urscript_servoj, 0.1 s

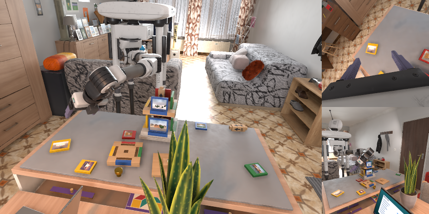R joints -39 96 88 56 44 98 109, 833 -10 201, -27 -61 -74, -78 59 -20, 90. Torso joints 675. Base. Camera 1416 391 568, -88 -14 -46, -18 98 3
servoj([-0.6820, 1.6708, 1.5311, 0.9779, 0.7745, 1.7148, 1.9035])
rq_move(47)
set_torso([0.675])
set_base([0.000, 0.000, 0.0000])

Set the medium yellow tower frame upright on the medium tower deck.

servoj([-0.6809, 1.6701, 1.5314, 0.9742, 0.7743, 1.7166, 1.9051])
set_base([0.009, -0.031, -0.0012])
